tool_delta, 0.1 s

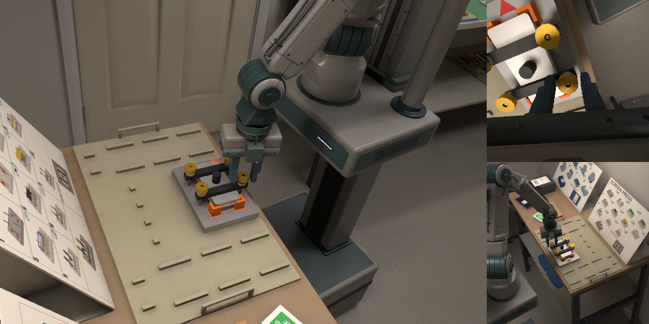R 93 666 710, 0 100 1, 98 0 20, 32. Base. Camera 746, 9 66 75, 99 -14 0

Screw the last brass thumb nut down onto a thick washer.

R500500500500500445500 B500500500
